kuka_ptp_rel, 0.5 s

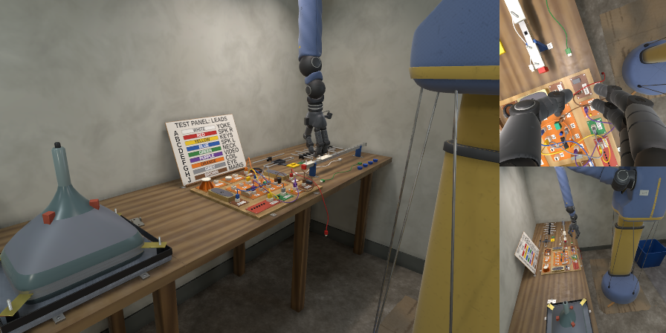R joints 43 116 -131 126 -11 -23 2, -83 -661 905, -14 -5 -99, 25 96 -8, 35, tips 0 -29 176, 15 28 178, -15 28 178. Torso joints 921. Base. Camera 956 209 1232, -59 -75 -29, -79 61 0

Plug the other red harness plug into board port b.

PTP_REL {A1 -9.75, A2 -11.86, A3 -5.15, A4 3.09, A5 21.83, A6 -15.12, A7 31.52}
GRIP(34.7)
SET_torso({t1 -1.1})
